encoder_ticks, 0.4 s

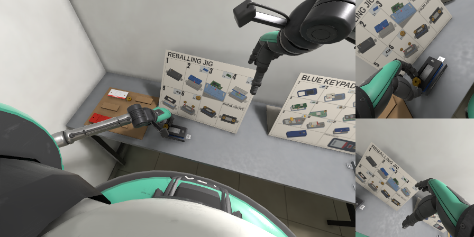R joints 76 48 -68 128 -127 95 -108, 419 -100 391, 0 0 -100, 100 0 0, 96, tips 15 -12 123, 21 106 124, 4 106 125, -13 107 122, -28 104 102. L joints 8 49 -47 109 21 -45 31, 380 160 55, -1 1 -100, -91 41 1, 33, tips 15 -22 125, 24 -71 125, 6 -71 125, -10 -40 66, -22 -39 59. Torso joints 439. Base. Camera 67 18 664, 51 13 -85, 25 -97 0
2915,2597,1272,3509,609,3126,820,96,15,-12,123,21,106,124,4,106,125,-13,107,122,-28,104,102,2139,2606,1517,3293,2286,1533,2396,33,15,-22,125,24,-71,125,6,-71,125,-10,-40,66,-22,-39,59,439,0,0,2048

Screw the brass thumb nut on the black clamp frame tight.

2914,2597,1270,3509,607,3125,820,96,15,-12,123,21,106,124,4,106,125,-13,107,122,-28,104,102,2013,2321,1643,3282,1847,1175,2837,33,15,-23,124,24,-71,125,6,-71,125,-10,-40,65,-21,-39,59,440,0,0,2048
